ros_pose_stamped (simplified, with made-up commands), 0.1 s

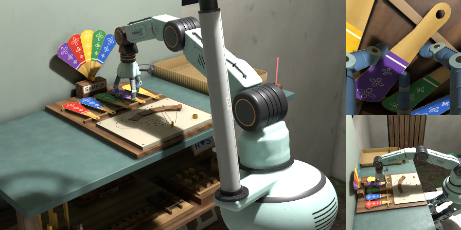R 647 -69 40, 0 0 -100, -15 99 0, 48, tips 0 -32 147, 27 17 147, -26 17 147. Base. Camera -823 1080 773, 67 -63 -40, -69 -73 -1
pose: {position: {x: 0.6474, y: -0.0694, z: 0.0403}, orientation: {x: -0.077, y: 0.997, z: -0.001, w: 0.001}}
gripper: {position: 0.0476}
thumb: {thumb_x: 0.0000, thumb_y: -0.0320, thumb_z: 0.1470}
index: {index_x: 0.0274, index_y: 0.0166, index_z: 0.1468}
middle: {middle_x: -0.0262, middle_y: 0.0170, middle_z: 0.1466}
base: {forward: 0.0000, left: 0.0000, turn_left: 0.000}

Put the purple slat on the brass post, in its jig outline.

pose: {position: {x: 0.6456, y: -0.0682, z: 0.0583}, orientation: {x: -0.077, y: 0.997, z: -0.001, w: 0.001}}
gripper: {position: 0.0324}
thumb: {thumb_x: 0.0000, thumb_y: -0.0273, thumb_z: 0.1459}
index: {index_x: 0.0265, index_y: 0.0140, index_z: 0.1465}
middle: {middle_x: -0.0245, middle_y: 0.0139, middle_z: 0.1462}
base: {forward: -0.0001, left: -0.0001, turn_left: 0.000}
